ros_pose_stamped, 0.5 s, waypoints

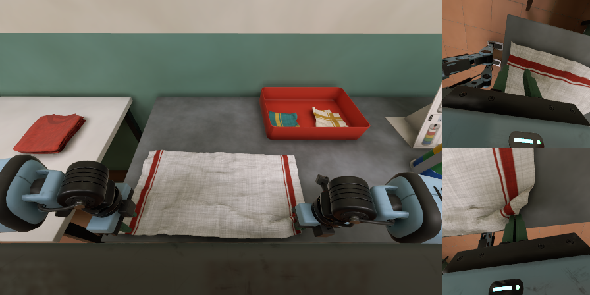R 289 -233 23, 0 12 -99, 0 -99 -12, 2. L 293 260 53, -6 1 -100, 100 -2 -6, 31. Base. Head 0 52. Camera 160 0 562, 62 0 -79, 0 -100 0
right_pose: {position: {x: 0.2891, y: -0.2325, z: 0.0233}, orientation: {x: -0.998, y: -0.001, z: 0.001, w: 0.059}}
right_gripper: {position: 0.0022}
left_pose: {position: {x: 0.2927, y: 0.2603, z: 0.0534}, orientation: {x: -0.713, y: -0.701, z: 0.020, w: 0.023}}
left_gripper: {position: 0.0311}
base: {forward: 0.0000, left: 0.0000, turn_left: 0.000}
head: {pan: 0.001, tilt: 0.906}

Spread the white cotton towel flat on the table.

right_pose: {position: {x: 0.2844, y: -0.2311, z: 0.0179}, orientation: {x: -1.000, y: -0.001, z: 0.000, w: 0.004}}
right_gripper: {position: 0.0000}
left_pose: {position: {x: 0.3364, y: 0.2514, z: 0.0873}, orientation: {x: -0.749, y: -0.663, z: 0.011, w: 0.012}}
left_gripper: {position: 0.0391}
base: {forward: -0.0001, left: 0.0000, turn_left: 0.000}
